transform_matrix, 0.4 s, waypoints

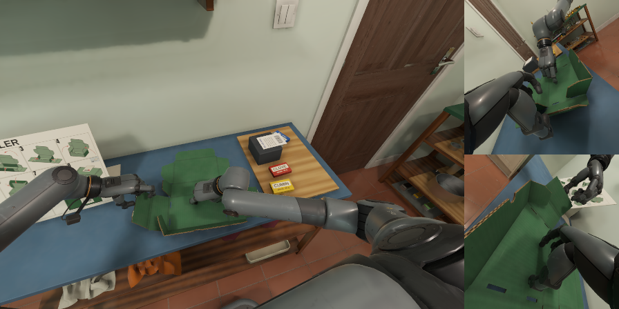R 502 -76 799, 29 -9 -95, 37 93 3, 43, tips 17 6 122, 27 88 123, 6 44 75, -13 40 67. L 537 128 879, 3 -25 -97, -9 96 -25, 29, tips 18 -16 108, 27 -78 109, 6 -44 75, -13 -40 67. Base. Camera 121 -29 1448, 64 -25 -73, -37 -93 0
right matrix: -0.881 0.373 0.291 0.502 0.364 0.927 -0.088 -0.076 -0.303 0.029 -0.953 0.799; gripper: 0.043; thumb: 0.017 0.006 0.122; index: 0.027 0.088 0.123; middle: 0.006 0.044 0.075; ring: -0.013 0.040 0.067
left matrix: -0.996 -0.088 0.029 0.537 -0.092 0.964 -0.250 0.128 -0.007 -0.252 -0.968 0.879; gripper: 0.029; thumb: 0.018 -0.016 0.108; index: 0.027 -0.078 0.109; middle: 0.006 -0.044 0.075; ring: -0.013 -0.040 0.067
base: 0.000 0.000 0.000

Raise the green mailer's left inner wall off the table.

right matrix: -0.883 0.375 0.281 0.501 0.367 0.926 -0.082 -0.077 -0.291 0.031 -0.956 0.785; gripper: 0.028; thumb: 0.023 0.014 0.122; index: 0.027 0.086 0.123
left matrix: -0.995 -0.091 0.026 0.548 -0.095 0.957 -0.276 0.174 0.000 -0.277 -0.961 0.826; thumb: 0.017 -0.015 0.108; index: 0.027 -0.078 0.110
